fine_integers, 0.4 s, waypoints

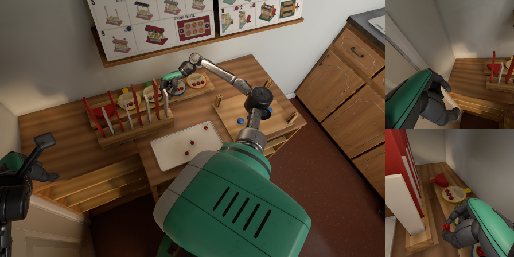R 517 -419 94, -17 55 -82, 96 29 0, 5, tips 15 33 124, 16 61 126, 6 45 65, -10 42 58, -22 41 53. L 498 127 402, 0 -29 -96, -100 0 0, 23, tips 14 -20 124, 15 -73 125, 6 -43 74, -10 -40 66, -22 -39 59. Base. Camera 151 129 923, 18 -48 -86, -87 -49 9
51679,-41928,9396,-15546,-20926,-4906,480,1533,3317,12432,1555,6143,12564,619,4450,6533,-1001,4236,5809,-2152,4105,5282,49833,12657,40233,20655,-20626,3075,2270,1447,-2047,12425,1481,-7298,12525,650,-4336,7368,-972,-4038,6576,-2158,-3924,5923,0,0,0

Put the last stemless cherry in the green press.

58889,-40963,7640,-18330,-19144,-5616,0,1624,4083,12238,1635,5474,12343,613,4436,6492,-976,4197,5857,-2116,4106,5270,49869,12664,40219,20649,-20624,3072,2279,1456,-2026,12427,1478,-7302,12521,646,-4347,7390,-975,-3995,6528,-2140,-3933,5918,2,-8,1
